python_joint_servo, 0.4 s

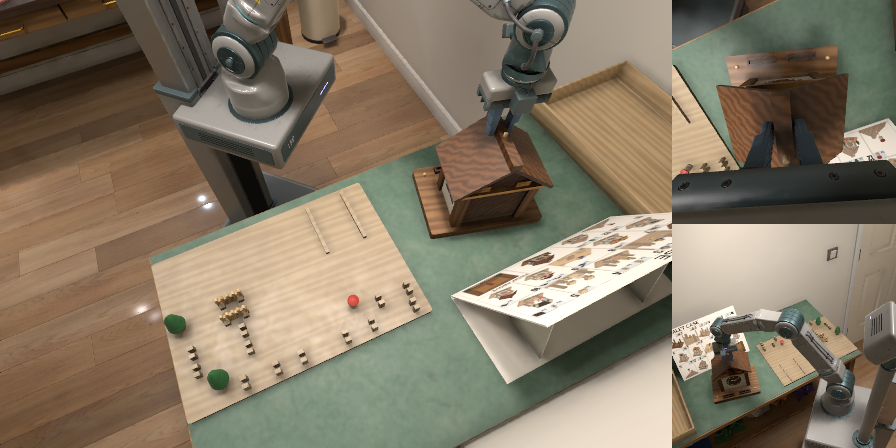R joints 1 31 -2 84 1 65 56, 622 -21 235, 0 0 -100, 86 52 0, 23. Torso joints 555. Base. Camera 583 -628 841, -24 43 -87, 92 39 -6
arm.servo_j([0.014, 0.541, -0.032, 1.466, 0.014, 1.132, 0.982])
arm.gripper.move(0.023)
torso.move(0.555)
base.move(0.000, 0.000, 0.000)

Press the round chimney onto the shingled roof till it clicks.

arm.servo_j([0.022, 0.515, -0.035, 1.436, 0.014, 1.187, 0.972])
